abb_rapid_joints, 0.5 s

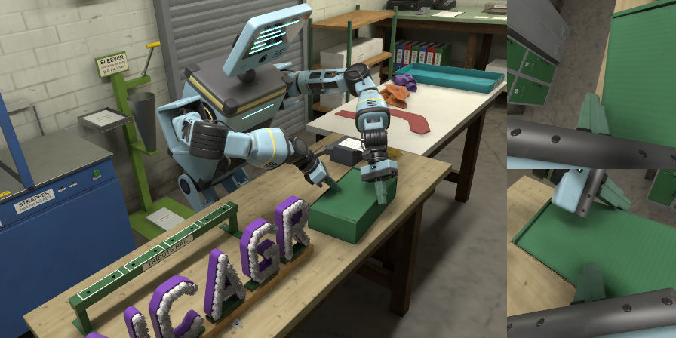R joints 136 31 -119 117 -127 36 63, 528 -25 93, 48 49 -73, 72 -69 0, 0. L joints 131 18 -121 79 -79 22 -39, 673 7 79, 45 -53 -72, -86 -2 -52, 0. Torso joints 380. Base. Camera 1174 -1063 829, -62 63 -47, 74 67 -7
T_ROB_R: MoveAbsJ [136.4,31.1,-118.9,117.4,-127.2,36.2,63.1], vmax, fine, tool0;
T_ROB_R: g_MoveTo 0.0;
T_ROB_L: MoveAbsJ [130.9,18.1,-121.1,78.8,-79.0,22.4,-38.8], vmax, fine, tool0;
T_ROB_L: g_MoveTo 0.0;
Set_torso [380.2];
Set_base [0.0,0.0,0.0];

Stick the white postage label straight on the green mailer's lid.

T_ROB_R: MoveAbsJ [146.3,39.3,-120.2,121.4,-107.7,32.9,44.4], vmax, fine, tool0;
T_ROB_R: g_MoveTo 0.3;
T_ROB_L: MoveAbsJ [130.2,26.7,-111.7,79.8,-65.8,35.0,-51.2], vmax, fine, tool0;
T_ROB_L: g_MoveTo 40.0;
Set_base [-0.1,-0.1,0.0];
